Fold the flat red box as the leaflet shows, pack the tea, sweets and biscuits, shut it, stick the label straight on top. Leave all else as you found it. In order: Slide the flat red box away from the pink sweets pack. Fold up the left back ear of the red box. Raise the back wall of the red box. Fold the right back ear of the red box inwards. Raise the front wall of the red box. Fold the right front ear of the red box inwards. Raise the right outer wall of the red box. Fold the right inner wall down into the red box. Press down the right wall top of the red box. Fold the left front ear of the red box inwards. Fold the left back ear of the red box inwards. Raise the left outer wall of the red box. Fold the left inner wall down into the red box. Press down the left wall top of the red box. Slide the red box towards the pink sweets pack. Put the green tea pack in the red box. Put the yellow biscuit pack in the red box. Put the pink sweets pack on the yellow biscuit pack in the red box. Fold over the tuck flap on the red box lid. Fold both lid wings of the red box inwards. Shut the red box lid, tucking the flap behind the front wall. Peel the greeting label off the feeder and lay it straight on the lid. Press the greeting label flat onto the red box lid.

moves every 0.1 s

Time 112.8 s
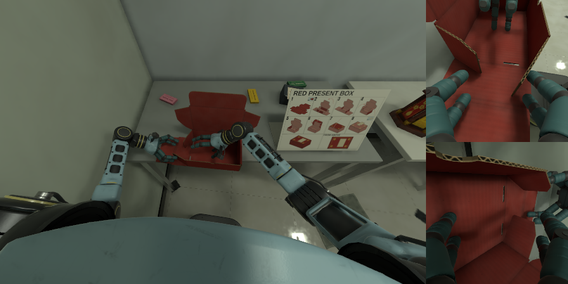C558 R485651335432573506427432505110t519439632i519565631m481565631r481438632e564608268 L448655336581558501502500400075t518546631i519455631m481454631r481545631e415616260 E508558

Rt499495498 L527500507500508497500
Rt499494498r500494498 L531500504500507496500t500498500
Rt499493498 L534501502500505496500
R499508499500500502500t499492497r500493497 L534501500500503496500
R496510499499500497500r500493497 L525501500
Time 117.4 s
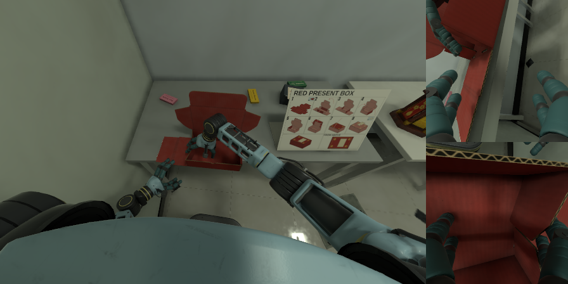C558 R480656335469595502405469507112t519436631i519565631m481564631r481435631e550600279 L448668312557530576517586452105t519561631i519440631m481440631r481561631e434609209 E508558

L499530490523491506500
Rt500503501m500501500 L503534493523491507500t500502500i500498500m500498500r500502500e522514527
Rt500502501i500499501 L507536498520491508500e514516533
L509535502517491508500
L510526507512492506500
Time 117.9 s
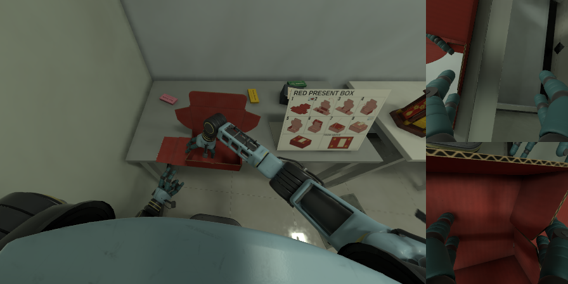C558 R480656335469595502405469507112t518436632i519565631m481566631r481436631e550600279 L448681309545509589514598483110t519563631i519437631m481437631r481563631e444615220 E508558

Rt500502500i500499500r500501500 L510516511507495504500
Rr500501500 L511507518
Rm500499500r500500501 L512502523
Ri500499500r500500501 L511500523
L508499518
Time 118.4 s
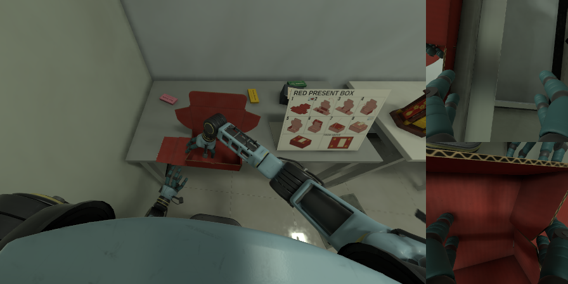C558 R480656335469595503405468507112t519436631i519565631m481565631r481436632e550600279 L452684316541504591511599490110t519563631i519437631m481437631r481563631e446618229 E508558

Rr500500499 L503495511498500500500
Rt500501501r500500499 L498490505496500498500e497497487
L496485501493501493500e491494478
L497481499490502487500e486493474
L500478500488504483500i500497499e482493476
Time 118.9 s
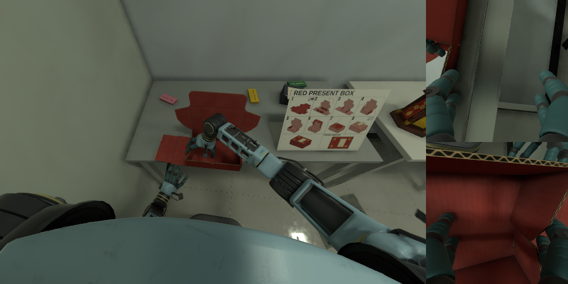C558 R480656335469595502405469507112t518436632i519564631m481565631r481436631e550600279 L452681318542508590516597483105t519563631i519442633m481438632r481563631e445616224 E508558

L501477503486506481500i500494498m500499499e478493480
Rt500500501 L503478505485509482500i500490497e474495486
Rt500499500 L503478509485512483500i500488497m500495499e471497493
Rt500500499 L503479513485514484500i500488496m500491498
Rt501500499 L504480516484515484500i500488496m500488498
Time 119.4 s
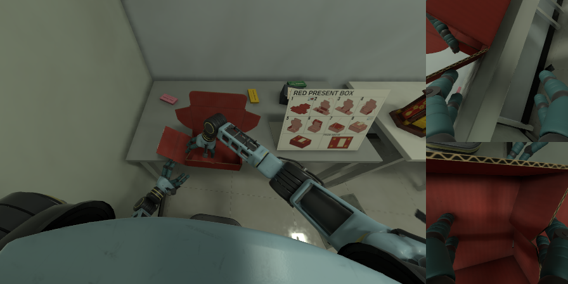C558 R480656335468595502405468507112t518435631i519564631m481565631r481436631e550600279 L453672320555513583536585462108t519563631i519439632m481439632r481563631e435614219 E508558

R505505500501501509500 L503482511484515484500m500497499
R509500499502501517500i500500501 L503481508485514485500
R512497499502501525500i500501500r500500501 L503486505489511489500m500502500
R514496499502500529500 L503491503494507493500
R515497498503500530500t500500501i500499500 L502491503493507495500i500499500
